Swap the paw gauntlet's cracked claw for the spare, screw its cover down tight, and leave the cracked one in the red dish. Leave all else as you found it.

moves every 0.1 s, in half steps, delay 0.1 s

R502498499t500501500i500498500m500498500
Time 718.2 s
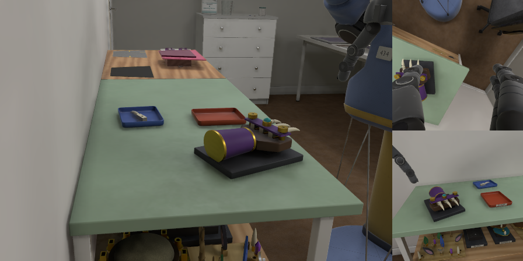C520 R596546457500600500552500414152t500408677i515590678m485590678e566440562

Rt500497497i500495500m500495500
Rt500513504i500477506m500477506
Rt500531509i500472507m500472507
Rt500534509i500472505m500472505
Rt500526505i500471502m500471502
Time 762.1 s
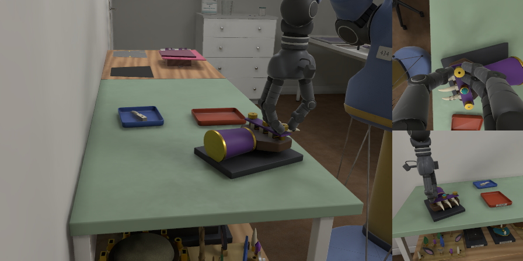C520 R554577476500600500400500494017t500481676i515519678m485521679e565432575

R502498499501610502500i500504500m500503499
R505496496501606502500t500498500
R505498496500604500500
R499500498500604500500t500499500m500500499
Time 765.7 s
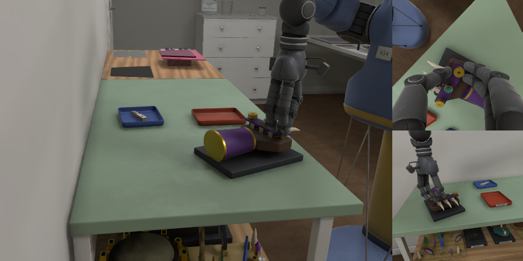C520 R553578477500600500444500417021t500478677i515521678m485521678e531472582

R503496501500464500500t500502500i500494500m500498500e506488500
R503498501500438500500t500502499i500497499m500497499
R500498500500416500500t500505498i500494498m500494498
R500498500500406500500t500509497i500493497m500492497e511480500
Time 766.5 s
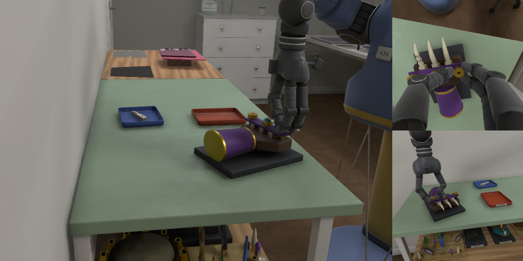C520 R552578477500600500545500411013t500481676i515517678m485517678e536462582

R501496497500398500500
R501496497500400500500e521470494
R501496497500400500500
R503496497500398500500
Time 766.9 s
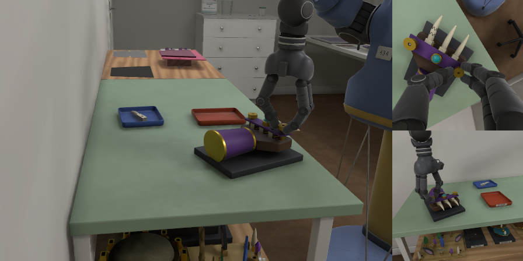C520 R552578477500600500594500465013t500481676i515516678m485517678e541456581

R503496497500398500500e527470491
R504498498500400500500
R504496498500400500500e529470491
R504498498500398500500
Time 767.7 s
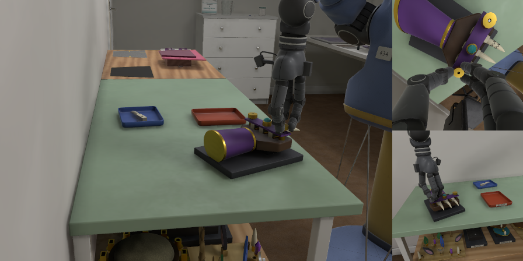C520 R553578476500600500539500592013t500481676i515516678m485517678e555441577

R506496500500394500500
R506498500499392498500e539470484
R507498501499394498500
R507496501500394500500
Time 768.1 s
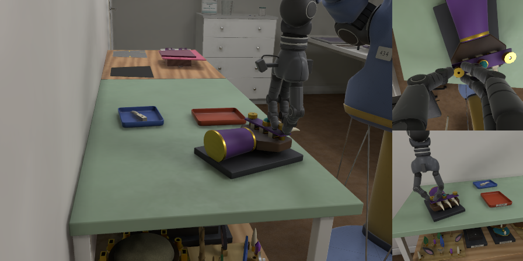C520 R553578476500600500461500592013t500481676i515516678m485517678e563434574

R505496502500394500500
R505496502500394500500e544476482
R505496502500394500500
R505496502500394500500
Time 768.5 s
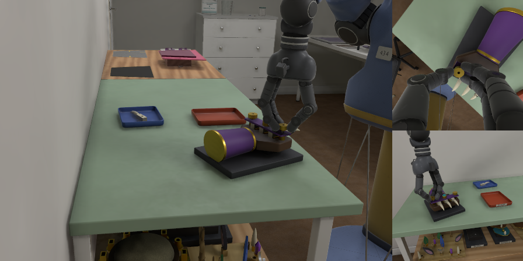C520 R554578476500600500408500538013t500481676i515516678m485517678e573428571

R503494503499392498500e547478479
R503494503501402497500
R503494503500442500500
hold
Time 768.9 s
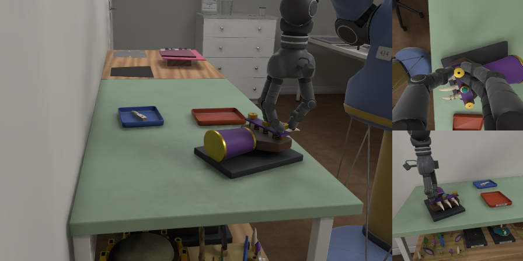C520 R554577477500600500406500467013t500482676i515516678m485518678e583423568

R503498501500498500500
hold
hold
R504488498e487506505
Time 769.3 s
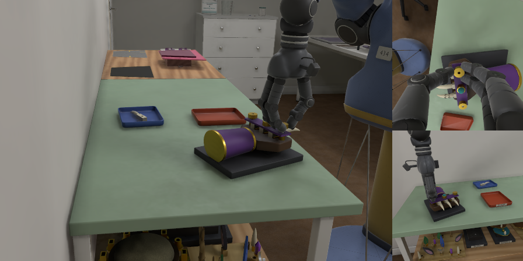C520 R554577477500600500407500463013t500482676i515516678m485518678e583423568

R504480498500506500500e477506513
R506472493500526500500e457516522
R509470485500546500500t500506498i500496498m500493497e433532525
R514478475500564500500i500495498e420550515
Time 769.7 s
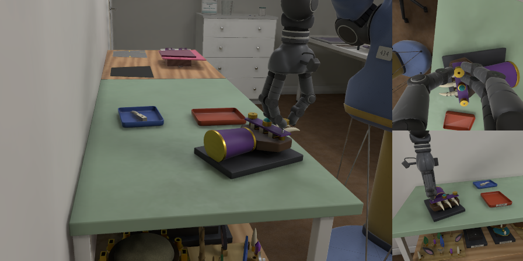C520 R554573476500600500403500475013t500481676i515516678m485517678e575426573

R519486466500574500500t500508498i500494498m500492497e440548496
R521492461501576502500t500509497e467540477
R525494460501576502500m500491497e479536470
R525498460501576502500e481538469
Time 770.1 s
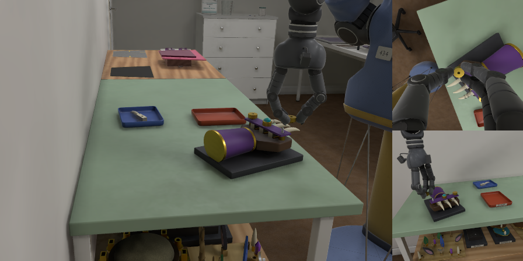C520 R557570469500600500404500528013t500481676i515516678m485517678e566434571

R524502462500576500500e481538469
R522506463500576500500
R520510464500576500500
R519518466500576500500
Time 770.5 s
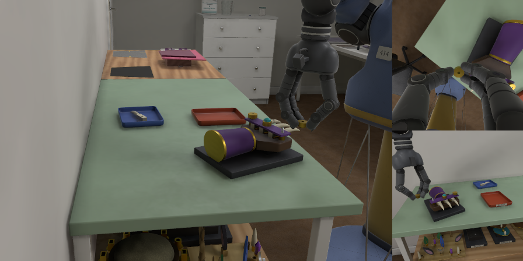C520 R562571461500600500434500575013t500481676i515516678m485517678e562442565

R515526472499576503500
R512534482501578502500
R510538487500578500500
R506540493498576501500e466554486
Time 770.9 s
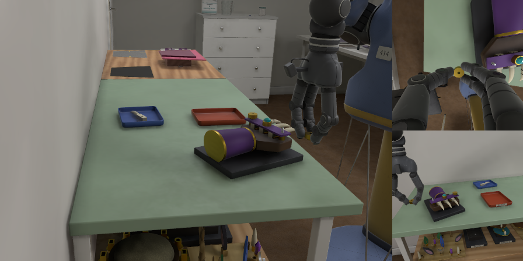C520 R564578456500600500485500599013t500481676i515516678m485517678e555453560

R504540498499574503500e469550489
R504538500501574502500e469554489
R503540501500576500500e468558491
R503542501500578500500e468558491
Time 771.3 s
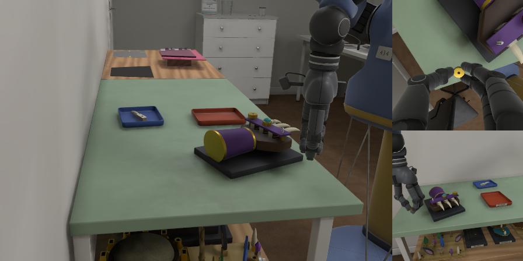C520 R565587456500600500540500592013t500481676i515516678m485517678e549463559

R503540501500576500500e470558490
R504534498501566502500e483542490
R504528498501554502500e492528490
R502514499501532502500e496514495
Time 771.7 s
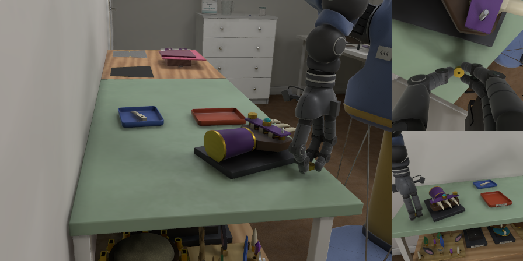C520 R564595456500600500580500559013t500481676i515516678m485517678e545472557

R503504501e497506499
Rt500508497i500495499m500493498e499504498
Rt500507498i500496499m500494498
hold
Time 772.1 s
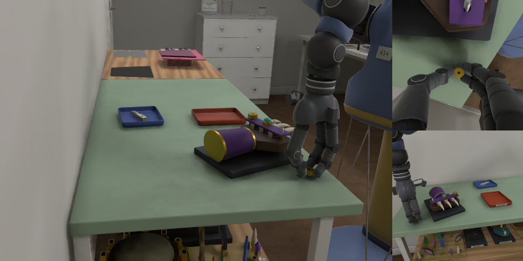C520 R564597456500600500586500551013t500481676i515516678m485518678e545472557

R502502499
R502506499500500500500t500507497
R504508498
R504508498
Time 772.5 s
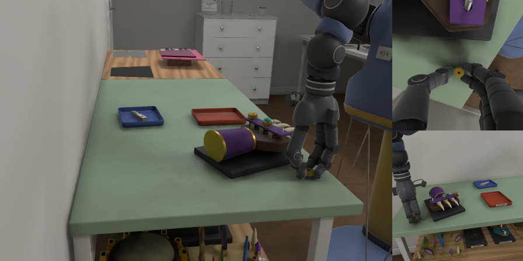C520 R564598456500600500586500552014t500481677i515517678m485518678e544473557

R502498499t500508497i500495498m500492497
hold
hold
Ri500495498
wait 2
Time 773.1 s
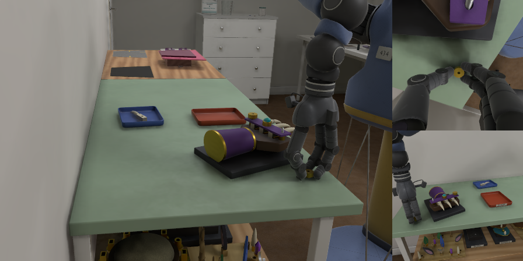C520 R564598456500600500586500552013t500481676i515516678m485517678e544473557

Rt500496499i500504499m500502500
Ri500503499m500503500
Ri500503499m500503500
Rt500496499i500503499m500503500
Rt500495500i500505500m500501500
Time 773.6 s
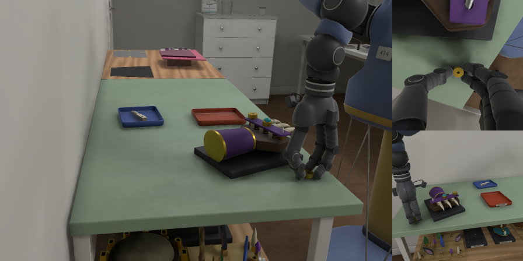C520 R564598456500600500586500552020t500477675i515519677m485520678e544473557

Rt500496501i500506501m500499500
Ri500506501m500498500
Ri500506501
Ri500506500
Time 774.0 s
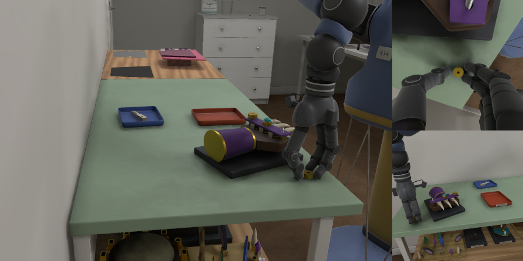C520 R564598456500600500586500552027t500473676i515525677m485519678e544473557

Rt500499500i500506500
hold
hold
R504482500i500495500m500507500
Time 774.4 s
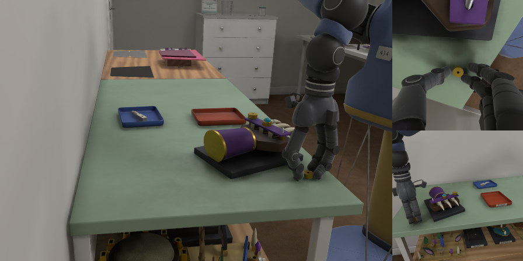C520 R564598456500600500586500552031t500472676i515531678m485519678e544473557

R504462500500504500500
R502440499500524500500
R502426499500548500500
R499418503500566500500e509466516
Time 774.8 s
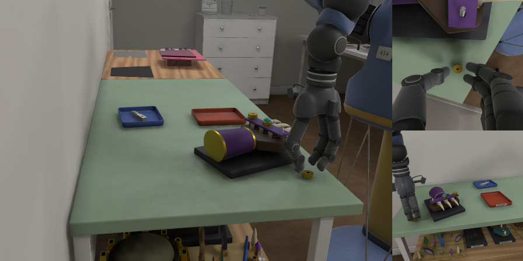C520 R565589456500600500591500541031t500472676i515526678m485525678e545469559

R496418510500576500500e517450521
R486428525501578502500e511450532
R478440541501580502500e501456545
R469464558500580500500e479478556
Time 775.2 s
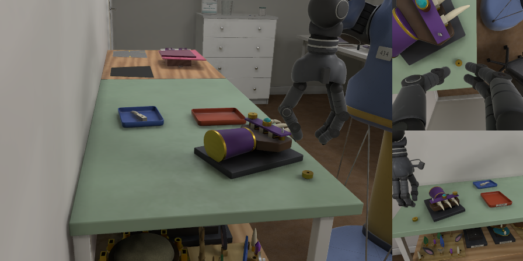C520 R562573460499600500599500487032t500472676i515526678m485526678e547458567

R462484567500580500500e478480563
R459496570502580499500e472492563
R463496569502578499500e464508564
R463498569500578500500e466508566
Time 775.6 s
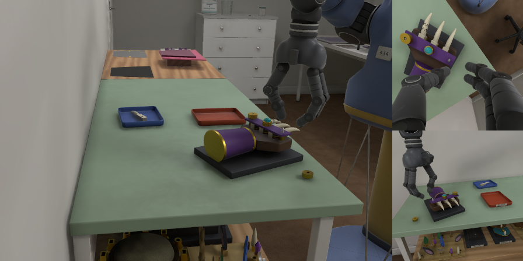C520 R554570474500600500575500433032t500472676i515526678m485526678e540456582

R461500570500580500500e479494565
R462498571502580499500e477498565
R463496569502578499500e468514565
R462498565501574502500e478504563
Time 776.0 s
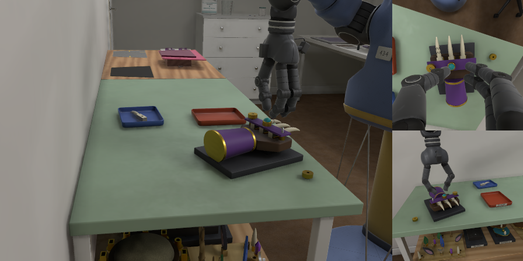C520 R545570489500600500525500403032t500472676i515526678m485526678e535456597

R466500559501568502500e492490555
R479500543502552499500e494494539
R488502529502536499500
R494502513500518500500
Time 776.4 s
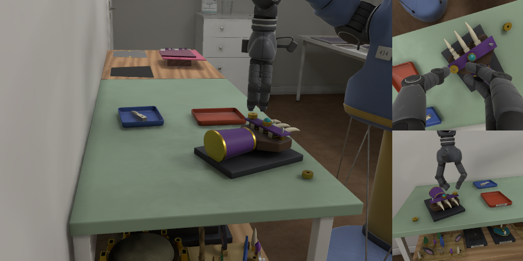C520 R539570501500600500481500402032t500472676i515526678m485526678e533455607

R499500503
hold
hold
hold
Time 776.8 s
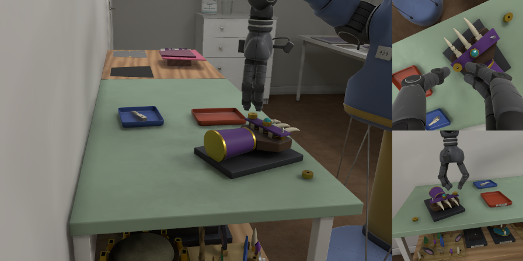C520 R538571502500600500476500403032t500472676i515526678m485526678e532455608

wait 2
R503506503
R502518506
R502528504
R503530501
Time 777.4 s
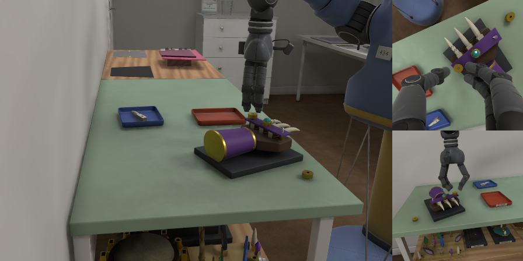C520 R538574502500600500476500403032t500472676i515526678m485526678e531458608

R504524500
R503514501
R502504499
hold
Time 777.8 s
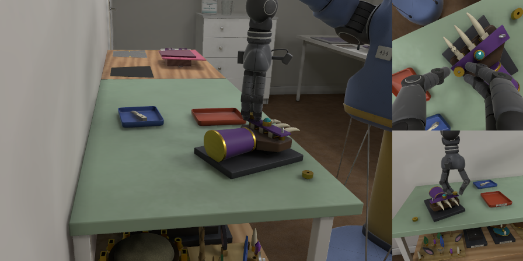C520 R538578503500600500476500403032t500472676i515526677m485526678e530460607

Ri500500501
hold
Rt500503501i500497501m500496500
Rt500504500i500496500m500495500
R504496498t500504500i500495500
R504496500503498501500t500505500i500495500m500495500
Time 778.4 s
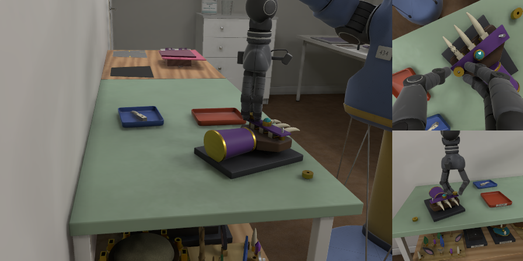C520 R538578502500600499476500403025t500475676i515522678m485522678e530460607

Rt500505500i500495500m500495500
R502498499500494500500t500505500i500495500m500495500e504496498
R502498499500488500500t500505500i500495500m500500499
R503496501500476500500t500501500i500499500m500499500
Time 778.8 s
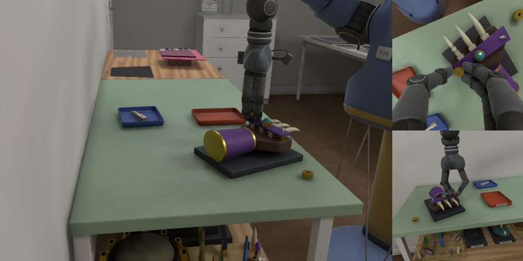C520 R538578502500600500481500402016t500480677i515518678m485519678e531458606

R502498499500458500500t500505498i500496498m500495498
R500498500500432500500t500510496i500492497m500490497e509486496
R500498500500412500500t500511495i500491496m500490497
R501496497500404500500t500512495i500490496e517476493
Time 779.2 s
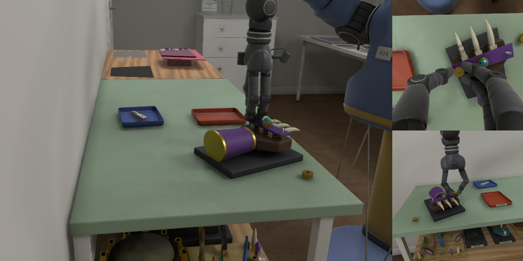C520 R538578502500600500527500404013t500481676i515517678m485518678e533455606

R501496497500400500500t500513494i500490496m500489496
R501496497500400500500t500512495e520474490
R501496497500400500500
R501496497500400500500e520474490
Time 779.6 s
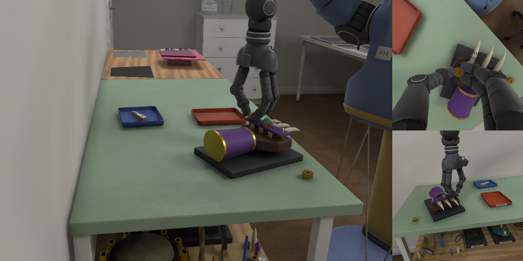C520 R537578502500600500585500447013t500482676i515516677m485517678e537449604

R501496497500400500500
R503496497500402500500e523474488
R503496497500400500500
R503494497500400500500e524474486
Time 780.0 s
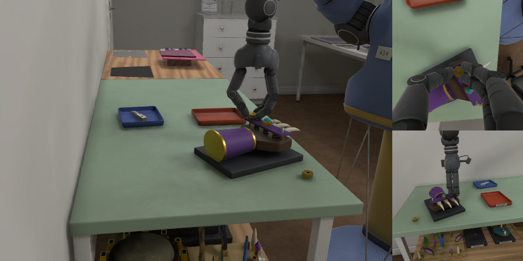C520 R537578502500600500598500518013t500482676i515516677m485517678e543443602

R504496498500400500500
R506496498500398500500e528474484
R506496498500398500500
R506496498500398500500e530474484
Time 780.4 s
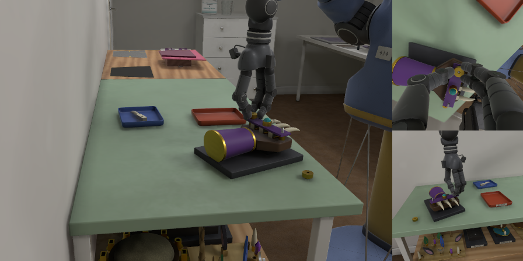C520 R537578501500600500559500580013t500482676i515516677m485517678e549437599

R506496500499396498500
R506496500500394500500e533474480
R506496500500394500500
R506496500500396500500e536474477
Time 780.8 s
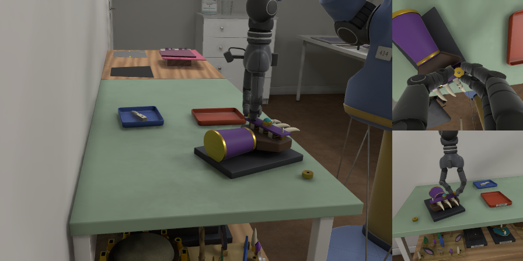C520 R538578501500600500486500599013t500482676i515516677m485517678e556431595

R507496501500396500500
R507496501500394500500
R505494502500394500500e536478477
R505496502502398499500
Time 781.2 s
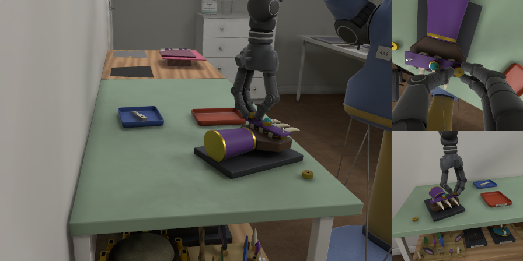C520 R538578501500600500421500561013t500482676i515516677m485517678e565425591

R505496502502400499500e520490485
R503496503499404498500e504500498
R503496503499404498500e495504504
R503496503500412500500e494504500
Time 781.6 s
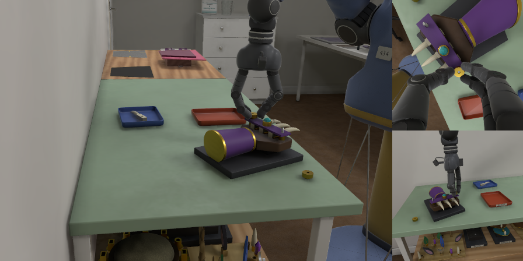C520 R539578502500600500400500493013t500482676i515516677m485517678e568423589

R503496501500444500500
hold
hold
R503496501500500500500
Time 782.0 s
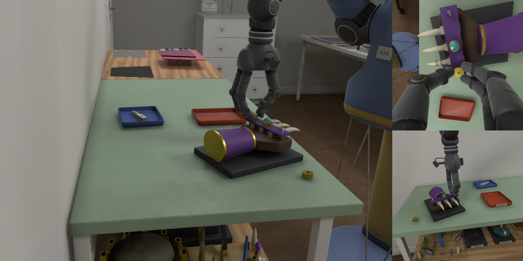C520 R539578502500600500405500468013t500482676i515516677m485517678e568423589

hold
R504496500500502500500t500509496i500493497m500492497
R502496499500512500500t500503499i500498499m500497499e474518511
R502498499500528500500t500499500i500501500m500501500e447534524
R502498499501560502500t500498500i500502500m500502500e435544531
R502496499501588502500t500497500i500503500m500503500
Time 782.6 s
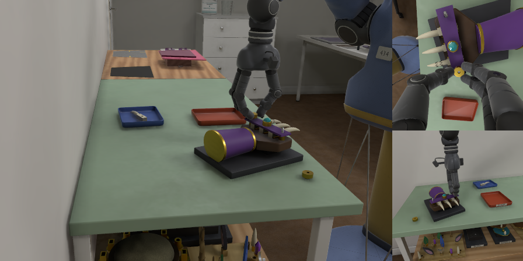C520 R539578502500600500401500483016t500480676i515518678m485519678e560428594

R501496497500602500500
R503496497500604500500t500498500i500502500
R503498497501604502500t500499500e464532508
R501498497501604502500i500501500m500501500
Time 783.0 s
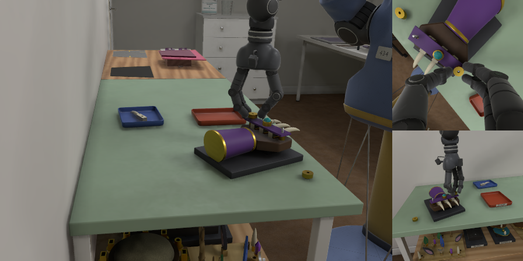C520 R538578501500600500416500554021t500478676i515520678m485521678e551435598

R500498496500604500500t500499500i500501500e467532509
R501498497500602500500i500502500m500501500
R500498500501602502500
R500498500501600502500e471532508
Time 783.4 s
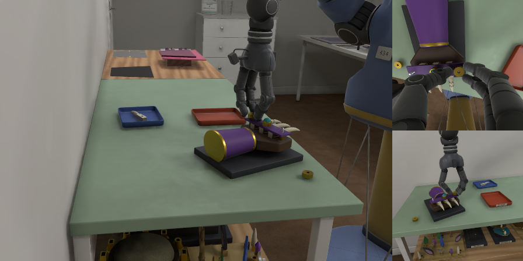C520 R538578501500600500477500597023t500477676i515522678m485522678e545441601

R500498500500600500500t500499500
R502496499500598500500
R500498500500600500500e474532506
R500498500501600502500
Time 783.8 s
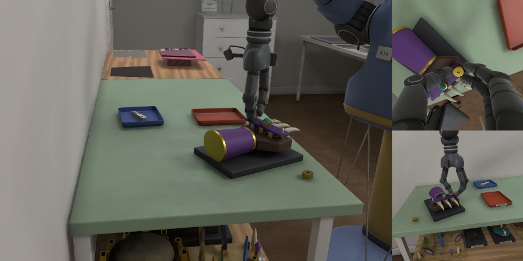C520 R537578501500600500549500587024t500476676i515523678m485522678e539447604

R500498500501600502500
R503498501500600500500e476532505
R503500503500600500500
R503498501500600500500
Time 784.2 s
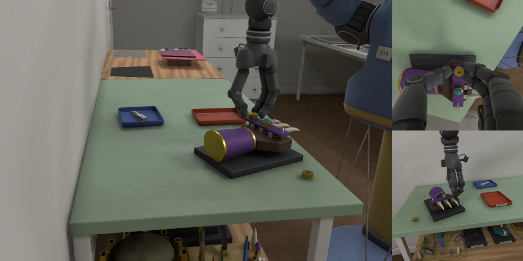C520 R537578502500600500595500531024t500476676i515523678m485522678e534453605

R503498501500600500500e480530504
R503498501501600502500
R505496502501600502500
R505498502500600500500e482530503
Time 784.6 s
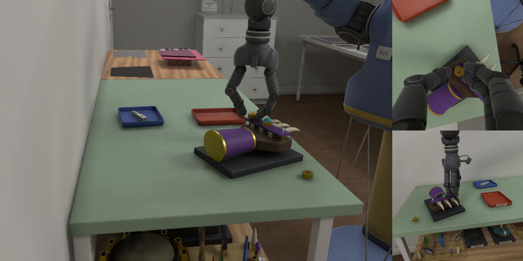C520 R537578502500600500591500459024t500476676i515523678m485522678e530459607

R503498501500600500500
R504498500500600500500e486528502
R504498500500600500500
R506498500500600500500e487526499
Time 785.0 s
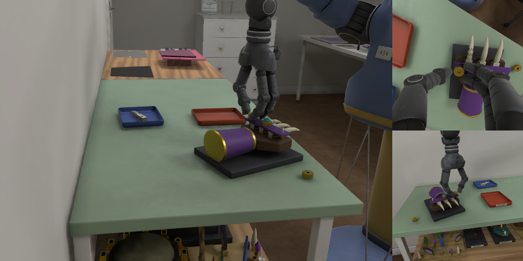C520 R537578502500600500539500408024t500476676i515523678m485522678e527464608

R506498500500600500500
R506498498500596500500
R504500498500594500500e488526498
R504500498501596502500
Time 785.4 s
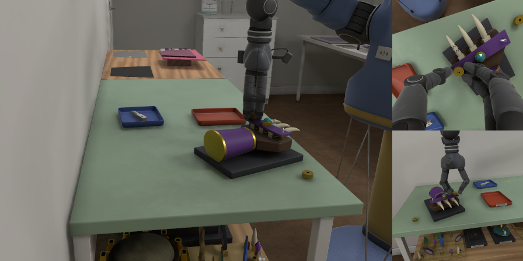C520 R538578502500600500468500405024t500476676i515523678m485522678e524470608

R504496498501582502500
R504498498500544500500
R502498499
hold
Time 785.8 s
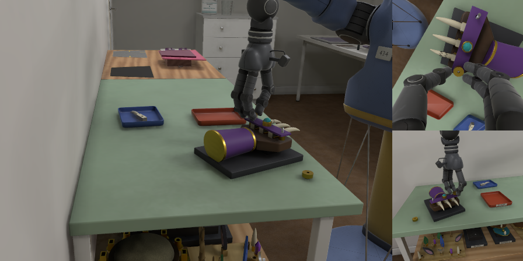C520 R538578502500600500428500430024t500476676i515523678m485522678e523472608

hold
R504498498500498500500t500504500i500496500m500495500e506488498
R504498500500494500500e510480498
R504496500500482500500i500496500m500495500e506486500
